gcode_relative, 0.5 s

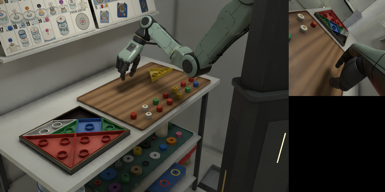R 550 322 86, 17 13 -98, -60 80 0, 21, tips 20 29 149, 20 85 150, 8 52 89, -13 49 80. Base. Camera -795 564 718, 85 -21 -48, -23 -97 1

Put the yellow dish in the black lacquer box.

G91 G1 X66.4 Y-93.6 Z-8.9 A0.0 B0.0 C0.0 S12.9
M100 (thumb) 0.0 0.9 -0.2
M100 (index) 0.7 -0.9 0.0
M100 (middle) 0.4 -0.1 1.4
M100 (ring) 0.0 -0.6 0.3
